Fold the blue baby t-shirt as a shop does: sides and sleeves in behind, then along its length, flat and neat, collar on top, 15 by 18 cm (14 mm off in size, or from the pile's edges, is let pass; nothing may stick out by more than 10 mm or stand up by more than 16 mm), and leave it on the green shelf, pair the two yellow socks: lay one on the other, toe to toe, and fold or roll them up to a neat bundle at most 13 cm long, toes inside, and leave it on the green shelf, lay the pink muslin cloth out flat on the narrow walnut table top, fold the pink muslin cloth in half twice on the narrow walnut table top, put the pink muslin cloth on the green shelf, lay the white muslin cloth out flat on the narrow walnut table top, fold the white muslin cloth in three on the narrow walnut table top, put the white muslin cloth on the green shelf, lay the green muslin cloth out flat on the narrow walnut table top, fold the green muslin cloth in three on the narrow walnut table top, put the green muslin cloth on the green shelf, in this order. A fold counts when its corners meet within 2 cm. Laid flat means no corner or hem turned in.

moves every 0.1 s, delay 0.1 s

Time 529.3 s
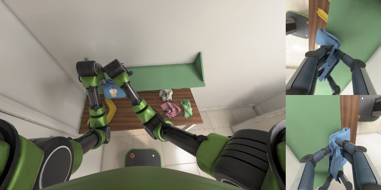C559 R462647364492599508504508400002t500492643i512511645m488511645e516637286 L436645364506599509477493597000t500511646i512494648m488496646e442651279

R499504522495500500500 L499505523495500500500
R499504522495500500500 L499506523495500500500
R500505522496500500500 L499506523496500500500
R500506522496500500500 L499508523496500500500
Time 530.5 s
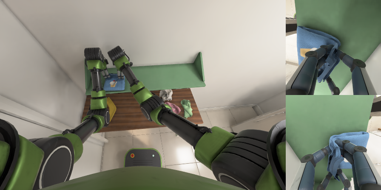C559 R460654385494599492505492400002t500492643i512511645m488511645e512621303 L434654385508599493477509597000t500511646i512494648m488496646e440640297

R500506511 L500507512
R501504508499500500500 L500505509499500500500
R501503505499500500500 L500503506
R501501503
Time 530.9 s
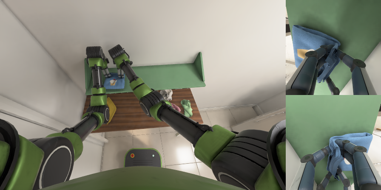C559 R460656388494599489505490401002t500492643i512511645m488511645e512617306 L434656389508599491477511597000t500511646i512494648m488496646e440638300

hold
hold
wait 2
R501499500i500486494 L501500500t500476487i500520489m500517491
R501499501501500500500t500507496i500494497m500493497 L501500501t500486493i500510494m500507495
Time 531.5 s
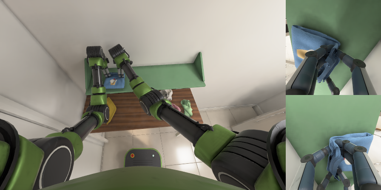C559 R460657389494599489505489401002t500492643i512511645m488511645e511616307 L433656390508599491477511597000t500511645i512494648m488496646e440638300

R501499503t500491501i500506500m500506500 L501499503t500504498i500492498m500489499
R501499503502500500500t500481503i500514501m500515501 L501499503501500500500t500516500i500481499m500479500
R501499503t500480503i500516501m500516501 L501499504t500519500i500480499m500479500
R501499503t500485502 L501499503502500500500t500516501i500482500m500482501
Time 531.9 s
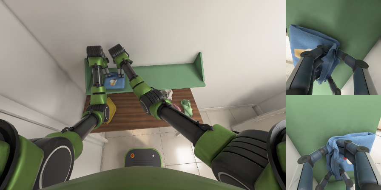C559 R459657391494599490505491401027t500477645i512522646m488522646e511616307 L433656391508599491477510597025t500522645i512481646m488480646e440638301

R501498503t500494500i500505500m500505500 L501498503t500506500i500492500m500492500
R501498503502500501500t500499500i500501500 L501498503i500498500m500498500
R501498503t500501500 L501498503502500501500
R501499503502500500500t500503500i500499500m500498500 L501499503t500496500i500503500m500504500
